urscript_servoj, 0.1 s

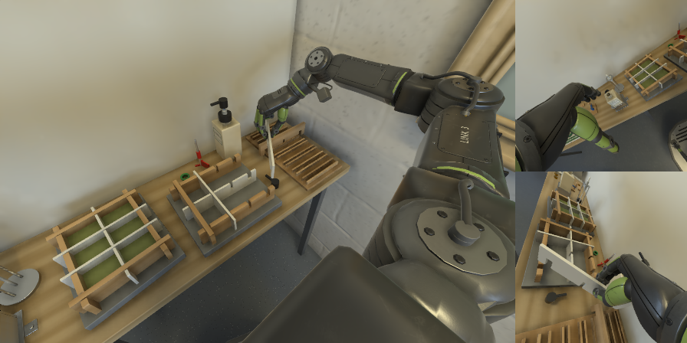R joints 86 79 -90 80 131 -64 -66, 466 -428 922, 5 12 -99, 56 82 13, 2, tips 15 36 124, 24 53 125, 7 52 125, -10 42 56, -22 42 51. L joints 27 116 32 135 -58 86 -126, 250 259 1176, 0 0 -100, -100 0 0, 96, tips 15 12 123, 21 -106 124, 4 -106 125, -13 -107 122, -28 -104 102. Torso joints 372. Base. Head -41 47. Camera 80 -53 1340, 51 -45 -73, -66 -75 0
servoj([1.4998, 1.3842, -1.5755, 1.3901, 2.2832, -1.1230, -1.1572]) # right
rq_move(251) # right
set_thumb([0.015, 0.036, 0.124]) # right
set_index([0.024, 0.053, 0.125]) # right
set_middle([0.007, 0.052, 0.125]) # right
set_ring([-0.010, 0.042, 0.056]) # right
set_little([-0.022, 0.042, 0.051]) # right
servoj([0.4699, 2.0161, 0.5610, 2.3646, -1.0120, 1.4947, -2.2031]) # left
rq_move(0) # left
set_thumb([0.015, 0.012, 0.123]) # left
set_index([0.021, -0.106, 0.124]) # left
set_middle([0.004, -0.106, 0.125]) # left
set_ring([-0.013, -0.107, 0.122]) # left
set_little([-0.028, -0.104, 0.102]) # left
set_torso([0.372])
set_base([0.000, 0.000, 0.0000])
set_head([-0.7159, 0.8225])

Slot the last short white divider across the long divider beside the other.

servoj([1.4872, 1.3147, -1.5497, 1.4160, 2.2907, -1.1845, -1.2009]) # right
rq_move(255) # right
set_thumb([0.016, 0.048, 0.121]) # right
set_index([0.022, 0.049, 0.123]) # right
set_middle([0.006, 0.046, 0.123]) # right
set_ring([-0.011, 0.043, 0.056]) # right
set_little([-0.021, 0.041, 0.052]) # right
set_base([0.000, 0.000, -0.0002])
